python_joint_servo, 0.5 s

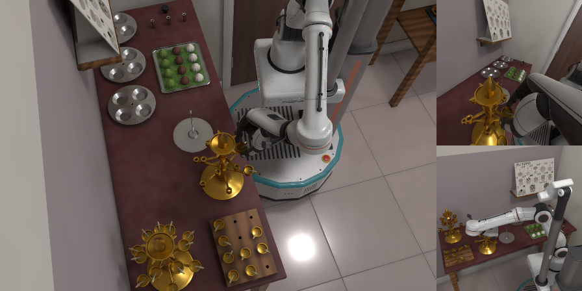R joints -82 24 85 -79 125 123, 301 478 231, 41 9 -91, 29 -96 3, 14, tips 22 41 177, 21 91 178, 10 62 95, -14 59 84, -30 58 76. Torso joints 453. Base. Camera 413 1077 1358, -3 -47 -88, -100 7 0
arm.servo_j([-1.435, 0.412, 1.487, -1.376, 2.176, 2.143])
arm.gripper.move(0.014)
arm.move_thumb(0.022, 0.041, 0.177)
arm.move_index(0.021, 0.091, 0.178)
arm.move_middle(0.010, 0.062, 0.095)
arm.move_ring(-0.014, 0.059, 0.084)
arm.move_little(-0.030, 0.058, 0.076)
torso.move(0.453)
base.move(0.000, 0.000, 0.000)

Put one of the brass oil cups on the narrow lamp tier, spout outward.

arm.gripper.move(0.019)
arm.move_thumb(0.022, 0.038, 0.177)
arm.move_index(0.021, 0.093, 0.178)
arm.move_middle(0.009, 0.062, 0.095)
arm.move_little(-0.030, 0.058, 0.077)
